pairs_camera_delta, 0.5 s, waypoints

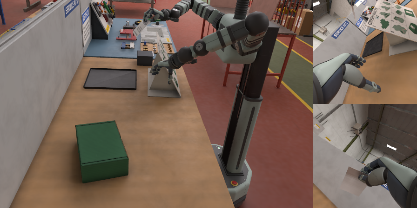R -55 -464 1546, -66 72 -22, -53 -65 -55, 0, tips 13 36 103, 19 44 105, 5 46 104, -8 36 47. L 32 -128 1322, -20 77 61, 68 56 -48, 75, tips 13 4 105, 18 -83 105, 3 -83 105, -11 -83 102. Base. Camera 747, 7 -87 -49

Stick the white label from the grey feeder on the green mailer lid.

R: position x=-16 y=+38 z=-74 rotation rx=+0.2 ry=-2.0 rz=-1.3 thumb thumb_x=+2 thumb_y=+5 thumb_z=-1 index index_x=-1 index_y=-5 index_z=-2 middle middle_x=+0 middle_y=-3 middle_z=-2 ring ring_x=+0 ring_y=+0 ring_z=+0 | L: position x=+0 y=+1 z=+0 rotation rx=+0.1 ry=+0.0 rz=+0.0 grip=-1 thumb thumb_x=+0 thumb_y=-1 thumb_z=+0 index index_x=+0 index_y=+1 index_z=+0 middle middle_x=+0 middle_y=+0 middle_z=+0 ring ring_x=+0 ring_y=+0 ring_z=+0
